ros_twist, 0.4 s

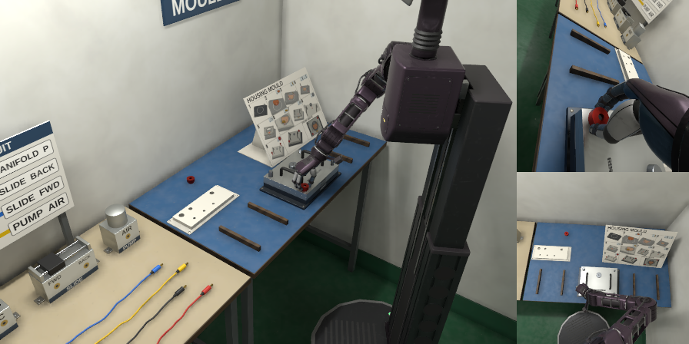R 325 -185 76, 0 0 -100, 90 43 0, 22, tips 12 22 104, 21 56 105, 7 57 105, -8 36 48, -18 35 43. Base. Camera 322 1175 1070, 10 -82 -57, -99 -12 0

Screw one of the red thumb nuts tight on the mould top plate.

twist: {linear: {x: 0.000, y: 0.000, z: 0.000}, angular: {x: -0.02, y: 0.00, z: -0.47}}
gripper: {position: 0.007}
thumb: {thumb_x: 0.000, thumb_y: 0.000, thumb_z: 0.000}
index: {index_x: 0.000, index_y: 0.000, index_z: 0.000}
middle: {middle_x: 0.000, middle_y: 0.000, middle_z: 0.000}
ring: {ring_x: 0.000, ring_y: 0.000, ring_z: 0.000}
little: {little_x: 0.000, little_y: 0.000, little_z: 0.000}
cmd_vel: {linear: {x: 0.000, y: 0.000}, angular: {z: 0.000}}
